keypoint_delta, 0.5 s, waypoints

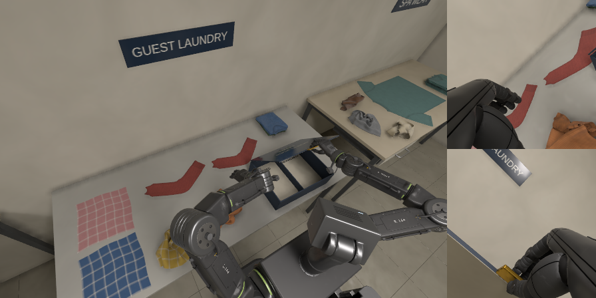R 484 760 655, -30 77 57, -36 -64 68, 2, tips 13 29 105, 17 44 105, 3 45 105, -11 44 102, -23 45 91. L 122 766 441, 0 100 0, 49 0 -87, 81, tips 13 10 103, 18 -89 104, 3 -90 105, -11 -90 102, -24 -88 86. Base. Camera 1116, 4 77 64, 100 -5 0

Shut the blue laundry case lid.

R501500499497497504501503498t501512496i500495498m500499500r501497499l500500500 L501508499 B500500500
